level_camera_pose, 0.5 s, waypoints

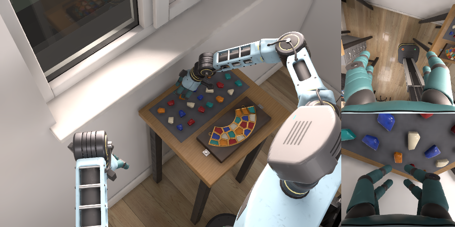R 64 1310 847, -40 91 10, -25 0 -97, 24, tips 19 -20 131, 19 20 131, -19 20 131, -19 -20 131. L -157 977 341, 0 100 0, 58 0 81, 112, tips 19 66 131, 19 -66 131, -19 -66 131, -19 66 131. Base. Camera 1366, 2 87 49, 100 -2 0
R516828462460591510475500403024t500500500i500500500m500500500r500500500 L461744335500600500558500581112t500500500i500500500m500500500r500500500 B500500500

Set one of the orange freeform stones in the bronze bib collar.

R516836462460591510475500403024
